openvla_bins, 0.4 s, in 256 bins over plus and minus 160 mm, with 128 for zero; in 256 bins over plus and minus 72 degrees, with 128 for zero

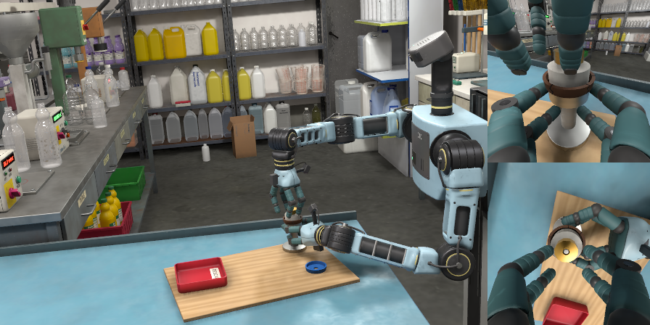R 134 143 1766, 9 96 27, 54 18 -82, 38, tips 19 -27 131, 19 27 131, -19 27 131, -19 -27 131. L 157 207 1790, -50 -2 86, 85 -21 49, 51, tips 19 34 131, 19 -33 131, -19 -19 131, -19 20 131. Base. Camera 771, -8 -96 -27

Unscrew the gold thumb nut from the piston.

128 126 138 134 196 147 87 128 128 128 128 128 128 128 128 128 128 128 128 128 128 128 128 128 128 74 128 116 126 128 145 123 128 144 121 128 112 121 128 128 128
